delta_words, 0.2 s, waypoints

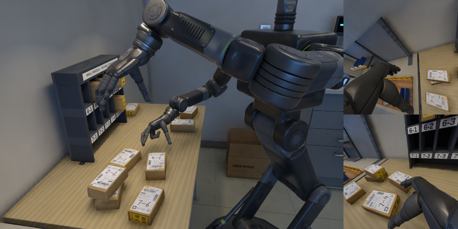R -83 530 921, 0 68 -73, -100 0 0, 96, tips 15 -12 123, 23 105 125, 6 107 125, -10 40 66, -22 39 60. L -128 209 584, 0 100 0, 94 0 33, 96, tips 15 12 123, 21 -106 124, 4 -106 125, -13 -107 122, -28 -104 102. Base. Camera 1412, -1 40 92, 100 3 0

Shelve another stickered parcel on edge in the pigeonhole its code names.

R right 1 down 2 near 2 tipaway 0t500500500i500501500m500500500r500500500l500500500 L right 0 B500500500
